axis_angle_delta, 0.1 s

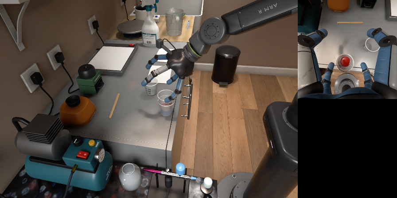R 563 50 141, 68 6 -73, -45 -76 -47, 127, tips 0 -71 147, 70 0 147, 0 72 147, -71 1 147. Camera 434 614 567, 22 -72 -66, -97 -23 -7

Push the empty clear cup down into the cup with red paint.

position: 2.4 -3.4 2.0; rotation: 0.00 0.00 -1.00 3.5; gripper: 12.6; thumb: 0.0 0.0 0.0; index: 0.0 0.0 0.0; middle: 0.0 -0.1 0.0; ring: 0.0 0.0 0.0
